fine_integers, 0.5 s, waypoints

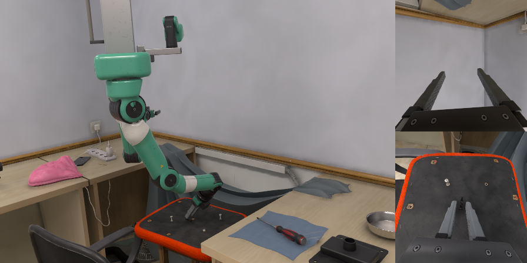R 241 49 670, -34 52 -79, 84 55 0, 22. L 172 674 1050, 34 94 -7, -94 34 0, 80. Base. Camera -53 -1434 1399, 22 95 -22, 97 -24 -5
24123,4867,67005,-11967,-22218,-4173,2249,17230,67392,104954,-9936,14145,9190,8000,0,0,0

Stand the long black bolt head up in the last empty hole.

24354,4677,66290,-12541,-21987,-4331,2249,17233,67382,104979,-9936,14145,9193,8000,-15,15,-3
